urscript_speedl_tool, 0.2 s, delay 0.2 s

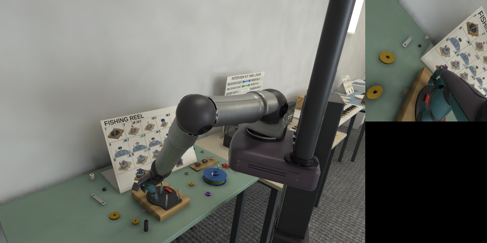R -105 677 864, 15 98 13, -67 0 74, 29, tips 16 16 107, 16 78 107, 6 43 74, -10 40 66, -21 39 61. Base. Camera 732, 2 35 94, 100 -6 0

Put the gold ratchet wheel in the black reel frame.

speedl(in_tool([0.166, 0.044, 0.024, -0.02, 0.72, -0.03]), a=5)
rq_move(176)
set_thumb([0.000, 0.000, 0.000])
set_index([0.000, 0.000, 0.000])
set_middle([0.000, 0.000, 0.000])
set_ring([0.000, 0.000, 0.000])
set_little([0.000, 0.000, 0.000])
set_base([0.000, 0.000, 0.00])
